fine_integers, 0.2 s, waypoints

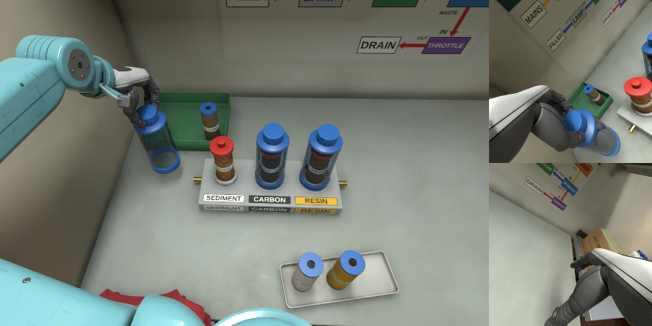R 460 -105 258, 0 0 -100, 100 0 0, 96, tips 15 -12 123, 21 106 124, 4 106 125. L 322 668 241, 0 0 -100, -95 -30 0, 35, tips 16 -22 124, 22 -73 125, 4 -72 125. Base. Camera 71 256 671, 48 32 -82, 53 -85 -2
46018,-10537,25799,-22206,-22214,6,9600,1501,-1200,12308,2122,10562,12425,404,10632,12533,32214,66824,24056,-25307,18610,-30,3516,1578,-2216,12418,2197,-7292,12529,435,-7171,12475,0,0,0

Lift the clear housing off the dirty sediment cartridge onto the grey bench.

46033,-10545,25796,-22206,-22218,13,9600,1500,-1198,12309,2123,10560,12426,403,10630,12534,32108,67118,17917,-24984,19043,-30,2022,1881,-5214,11419,2065,-5207,11929,473,-6277,12184,4,5,5
